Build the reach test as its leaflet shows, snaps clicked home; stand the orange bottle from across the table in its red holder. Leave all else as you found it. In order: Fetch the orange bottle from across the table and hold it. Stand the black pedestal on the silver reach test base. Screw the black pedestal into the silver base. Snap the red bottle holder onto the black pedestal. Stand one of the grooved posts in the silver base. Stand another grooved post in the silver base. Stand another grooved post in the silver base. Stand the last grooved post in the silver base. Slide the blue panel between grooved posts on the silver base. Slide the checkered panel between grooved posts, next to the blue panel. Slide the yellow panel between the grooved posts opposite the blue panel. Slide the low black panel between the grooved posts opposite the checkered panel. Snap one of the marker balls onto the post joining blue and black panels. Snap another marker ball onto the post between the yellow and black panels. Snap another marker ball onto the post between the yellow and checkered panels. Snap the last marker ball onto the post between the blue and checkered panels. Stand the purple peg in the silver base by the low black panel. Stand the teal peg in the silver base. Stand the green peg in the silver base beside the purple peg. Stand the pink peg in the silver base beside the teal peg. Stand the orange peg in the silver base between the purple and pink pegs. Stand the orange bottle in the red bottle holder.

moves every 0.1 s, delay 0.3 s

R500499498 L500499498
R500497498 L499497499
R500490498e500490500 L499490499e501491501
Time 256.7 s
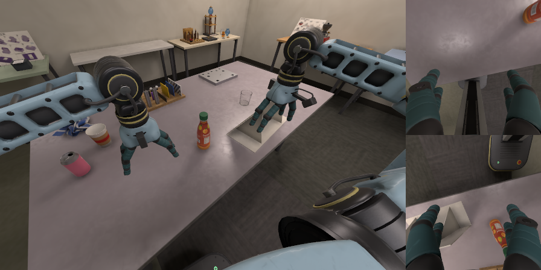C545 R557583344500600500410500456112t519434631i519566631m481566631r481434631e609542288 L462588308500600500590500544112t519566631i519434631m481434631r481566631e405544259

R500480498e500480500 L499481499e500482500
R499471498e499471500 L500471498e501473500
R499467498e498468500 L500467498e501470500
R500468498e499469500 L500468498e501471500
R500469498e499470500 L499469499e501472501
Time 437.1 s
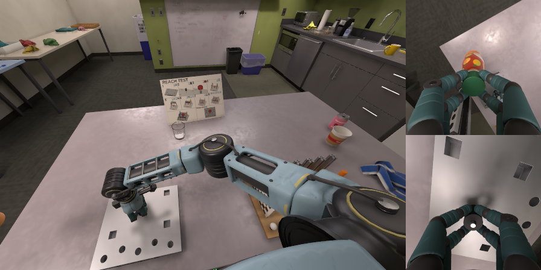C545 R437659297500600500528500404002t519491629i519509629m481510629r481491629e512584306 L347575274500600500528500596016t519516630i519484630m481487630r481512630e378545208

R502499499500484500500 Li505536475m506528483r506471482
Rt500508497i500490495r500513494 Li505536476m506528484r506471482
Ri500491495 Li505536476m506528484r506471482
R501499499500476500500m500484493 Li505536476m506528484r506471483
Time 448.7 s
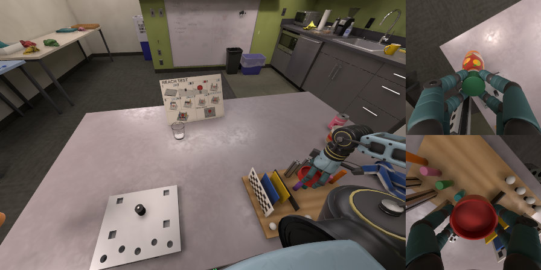C545 R603635324500600500437500423065t519461631i519541631m481543631r481459631e619550255 L346574274500600500528500596016t519516630i519484630m481487630r481512630e377545209

R424499513 Li505536476m506528483r506471482
R424499512501497501500 Li505536476m506528483r506471482
R423499509501497501500 Li505536476m506528484r506471483
R423499507501497501500 Li505536476m506528484r506471483
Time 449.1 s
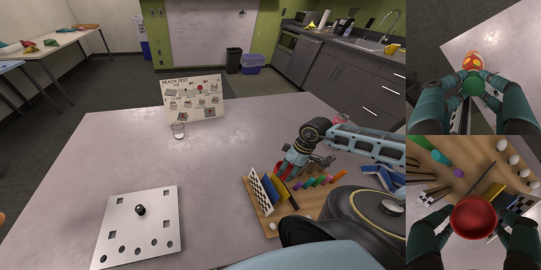C545 R579635329500600499439500421065t519461631i519541631m481543631r481459631e618553269 L346574274500600500528500596016t519516630i519484630m481487630r481512630e377545209

R423499504500497501500 Li505536476m506528483r506471482
R423499501500497501500 Li505536476m506528483r506471482
R422498498500497501500 Li505536476m506528483r506471482
R423498496e458517555 Li505536476m506528484r506471483
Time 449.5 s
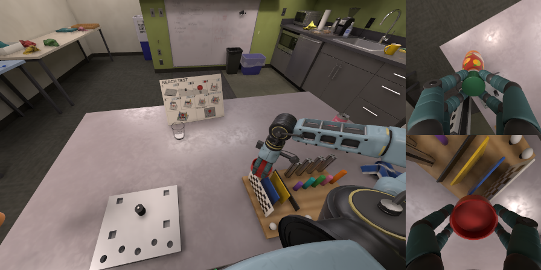C545 R559635332500600500441500419065t519461631i519541631m481543631r481459631e615557281 L346574274500600500528500596016t519516630i519484630m481487630r481512630e377545209

R423498493501497501500e451516553 Li505536476m506528484r506471483
R423498491e446514550 Li505536476m506528483r506471482
R424499488501497501500e443514545 Li505536476m506528483r506471482
R424499486500497501500e438513541 Li505536476m506528483r506471482
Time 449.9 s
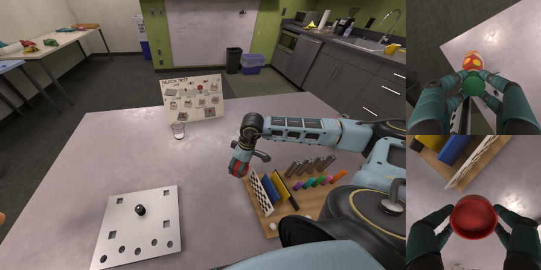C545 R535635332500600500443500418065t519461631i519541631m481543631r481459631e605563299 L346574274500600500528500596016t519516630i519484630m481487630r481512630e377545208

R425499483500497501500 Li505536476m506528484r506471482
R425499481500497501500t499522496i501461489m501461491r501538490 Li505536476m506528484r506471482
R426498478500497501500i501461489m501461491r501538490 Li505536476m506528483r506471482
R427498476500497501500i501461490m501461491r501538491 Li505536476m506528483r506471482
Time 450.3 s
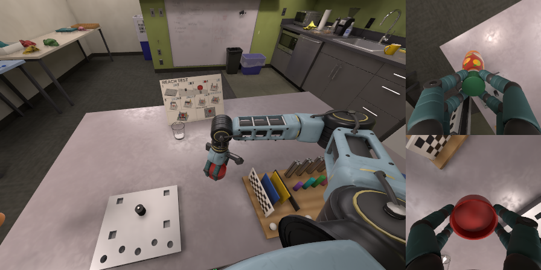C545 R508635328501600500446500416065t519461631i519541631m481543631r481459631e583568316 L346574274500600500528500596016t519516630i519484630m481487630r481512630e378545208

R428498474i501461490m501461491r501538491 Li505536476m506528483r506471482
R428499472500497501500i501461490m501461491r501538490 Li505536476m506528484r506471483
R429499470i501461490m502461491r502538490 Li505536476m506528484r506471483
R430500468501497502500i502461490m502461491r502538490 Li505536476m506528483r506471482
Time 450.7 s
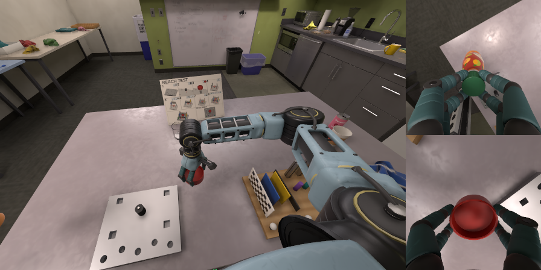C545 R488634322501600500448500414065t519460631i519541631m481543631r481459631e567571322 L346574274500600500528500596016t519516630i519484630m481487630r481512630e378545208

R431501466501497502500i502461490m502461491r502538490e428503488 Li505536476m506528483r506471482
R433503464i502461490m502461491r502538490 Li505536476m506528483r506471482
R435506463500497501500i502461490m502461491r502538490 Li505536476m506528484r506471482
R438511464i502461490m502461491r502538490 Li505536476m506528484r506471482
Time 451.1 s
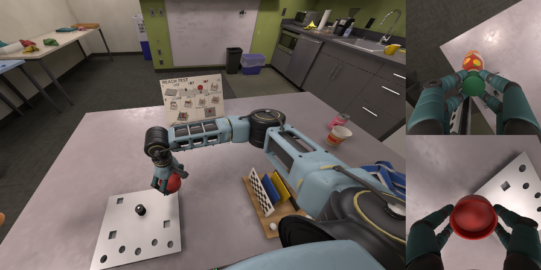C545 R466635313501600500451500413065t519460631i519541631m481543631r481459631e544574323 L346574274500600500528500596016t519516630i519484630m481487630r481512630e378545208

R449518469500498501500i502461490m502461491r502538490 Li505536476m506528483r506471482
R461524475500498502500i502461490m502461491r502538491 Li505536476m506528483r506471482
R477525484i502461490m502461491r502538491 Li505536476m506528483r506471482
R489522492i502461490m502461491r502538490 Li505536476m506528484r506471483
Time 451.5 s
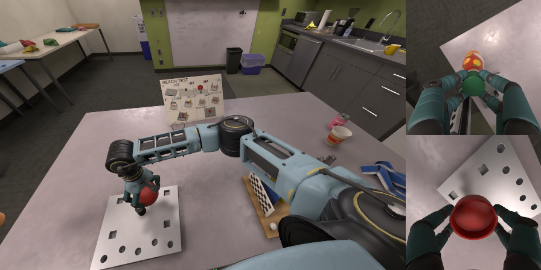C545 R445637302501600500453500412065t519460631i519541631m481543631r481459631e523575316 L347574274500600500528500596016t519516630i519484630m481487630r481512630e378545208

R497516497i502461490m502461491r502538490 Li505536476m506528484r506471483
R501510499i502461490m502461491r502538491 Li505536476m506528483r506471482
R501505500i502461490m502461491r502538491 Li505536476m506528483r506471482
R502502500i502461490m502461491r502538491 Li505536476m506528483r506471482
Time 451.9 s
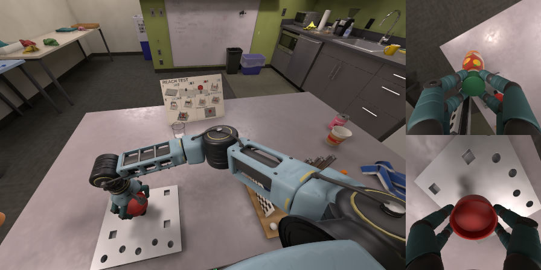C545 R437644297500600499454500411065t519460631i519541631m481543631r481459631e513578309 L347574274500600500528500596016t519516630i519484630m481487630r481512630e378545208

Ri502461490m502461491r502538491 Li505536476m506528483r506471482
Ri502461490m502461491r502538491 Li505536476m506528484r506471483
Ri502461490m502461491r502538491 Li505536476m506528484r506471483
Ri502461490m502461491r502538491 Li505536476m506528483r506471482
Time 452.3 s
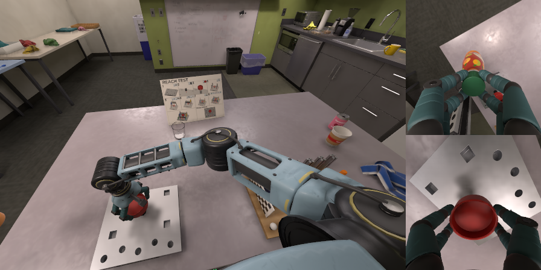C545 R437646297500600500454500411065t519460631i519541631m481543631r481459631e512579309 L347574274500600500528500596016t519516630i519484630m481487630r481512630e378545208

Ri502461490m502461491r502538491 Li505536476m506528483r506471482
Ri502461490m502461491r502538491 Li505536476m506528483r506471482
Ri502461490m502461491r502538491 Li505536476m506528483r506471482
R503499500i502461490m502461491r502538491 Li505536476m506528483r506471482
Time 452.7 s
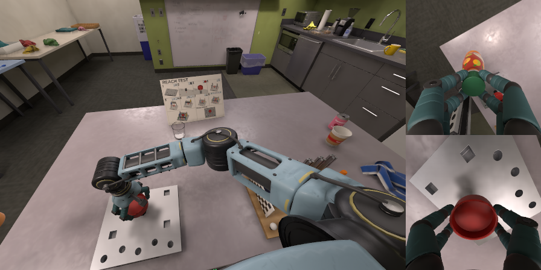C545 R437646297500600500454499411065t519460631i519541631m481543631r481459631e513579309 L347574274500600500528500596016t519516630i519484630m481487630r481512630e378545208

Ri502461490m502461491r502538491 Li505536476m506528484r506471482
Ri502461490m502461491r502538491 Li505536476m506528484r506471483
Ri502461490m502461491r502538491 Li505536476m506528483r506471482
Ri502461490m502461491r502538491 Li505536476m506528483r506471482
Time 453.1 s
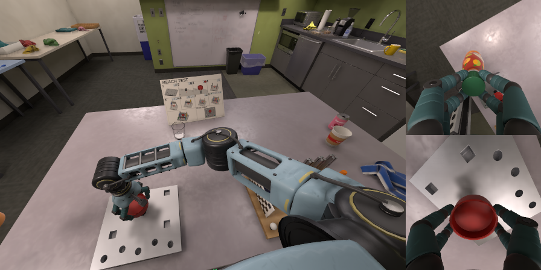C545 R437647297500600500454500411065t519460631i519541631m481543631r481459631e513579309 L347574274500600500528500596016t519516630i519484630m481487630r481512630e378545208

Ri502461490m502461491r502538491 Li505536476m506528483r506471482
Ri502461490m502461491r502538491 Li505536476m506528483r506471482
R502499498i502461490m502461491r502538491 Li505536476m506528483r506471482
R503500498i502461490m502461491r502538491 Li505536476m506528483r506471482
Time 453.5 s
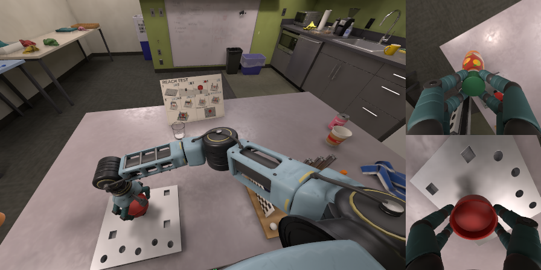C545 R437647297500600500454500411065t519460631i519541631m481543631r481459631e513579309 L347574274500600500528500596016t519516630i519484630m481487630r481512630e378545208

R503501498i502461490m503461491r502538491 Li505536476m506528484r506471483
R503502498i502461490m503461491r503538491 Li505536476m506528484r506471483
R502504499i503461490m503461491r503538491 Li505536476m506528483r506471482
R502505499i503461490m503461491r503538491 Li505536476m506528483r506471482
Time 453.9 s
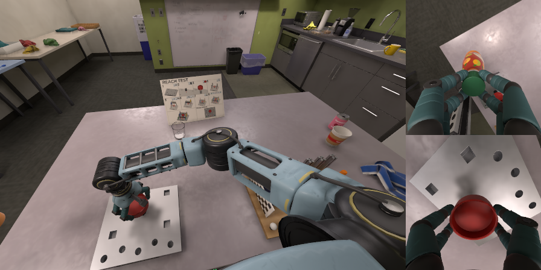C545 R438647297500600500454500411065t519460631i519541631m481543631r481459631e513579309 L347574274500600500528500596016t519516630i519484630m481487630r481512630e378545208

R502506499i503461490m503461491r503538491 Li505536476m506528483r506471482
R502506499i503461490m503461491r503538491 Li505536476m506528483r506471482
R501506499i503461490m503461491r503538491 Li505536476m506528483r506471482
R501507499i503461490m503461491r503538491 Li505536476m506528483r506471482
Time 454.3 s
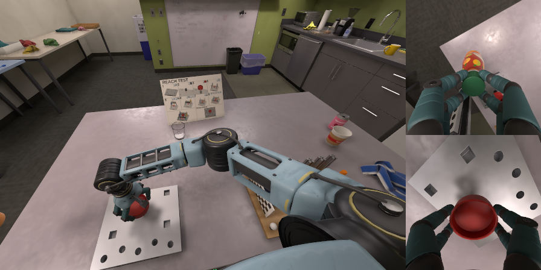C545 R438648297500600500454500411065t519460631i519541631m481543631r481459631e513580309 L347574274500600500528500596016t519516630i519484630m481487630r481512630e378545208

R502508499i503461490m503461491r503538491 Li505536476m506528483r506471482
R502509499i503462490m503462491r503538491 Li505536476m506528483r506471482
R502511499i503462490m503462491r503538491 Li505536476m506528484r506471483
R501512500t499523497i503462490m503462492r503538491 Li505536476m506528484r506471482
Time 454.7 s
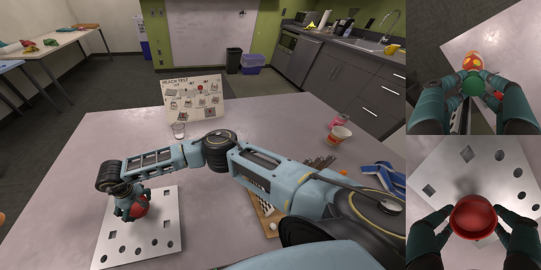C545 R437650297500600500454500411065t519460631i519541631m481543631r481458631e513581309 L347574274500600500528500596016t519516630i519484630m481487630r481512630e378545209

R502512500 Li505536476m506528483r506471482
R501499500 Li505536476m506528483r506471482
L501498500i505536476m506528483r506471482
Li505536476m506528484r506471483
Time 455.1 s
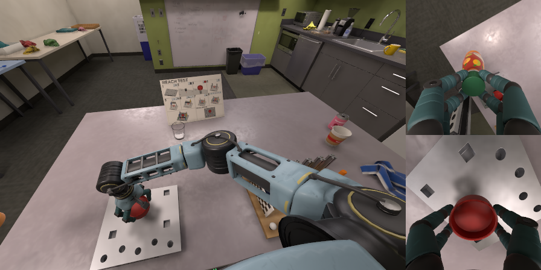C545 R437651297499600500455500411065t519460631i519540631m481543631r481458631e512581308 L346574274500600500528500596016t519516630i519484630m481487630r481512630e377545209

Li505536476m506528484r506471482
Li505536476m506528483r506471482
Li505536476m506528483r506471482
Li505536476m506528483r506471482
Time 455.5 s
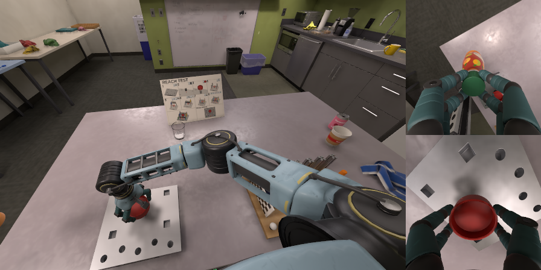C545 R437651297500600500455500411065t519460631i519541631m481543631r481458631e512581308 L346575274500600500528500596016t519516630i519484630m481487630r481512630e378545209

Rt500522497i500464492m500464493r500537492 Li505536476m506528483r506471482
Rt500511499i500482498m500482498r500518498 Li505536476m506528483r506471482
Rt500499500i500501500m500501500r500499500 Li505536476m506528483r506471482
R502499500t500498500i500502500m500502500r500498500 Li505536476m506528483r506471482
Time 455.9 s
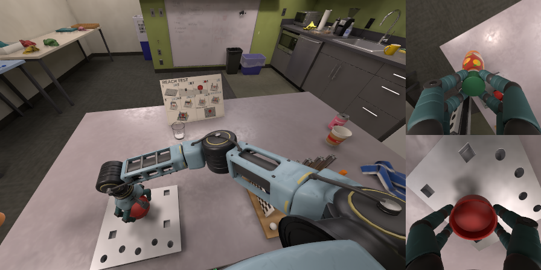C545 R437651297500600500455500411065t519460631i519540631m481543631r481458631e512581308 L347574274500600500528500596016t519516630i519484630m481487630r481512630e378545209

Rt500496500i500504500m500504500r500496500 Li505536476m506528483r506471482
R502495500t499488500i500512500m500511500r500489500 Li505536476m506528483r506471482
R502491499t499488500i500513500m500512500r500489500 Li505536476m506528484r506471483
R502483499t499493500i500508500m500505500r500494500 Li505536476m506528483r506471482
